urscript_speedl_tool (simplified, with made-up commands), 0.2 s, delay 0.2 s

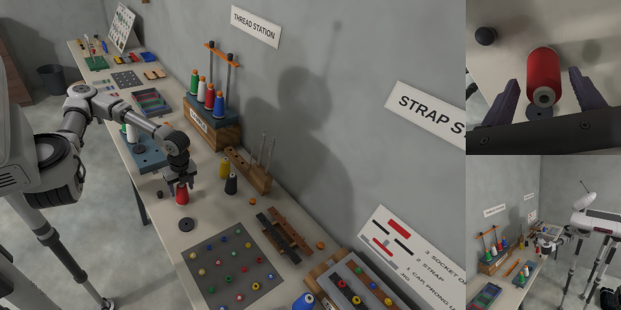R -135 759 639, 1 100 0, 85 -1 53, 64. Base. Camera 830, 5 67 74, 100 -8 0

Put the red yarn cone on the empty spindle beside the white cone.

speedl(in_tool([0.000, 0.000, 0.000, 0.00, 0.00, 0.00]), a=5)
rq_move(168)
set_base([0.000, 0.000, 0.00])
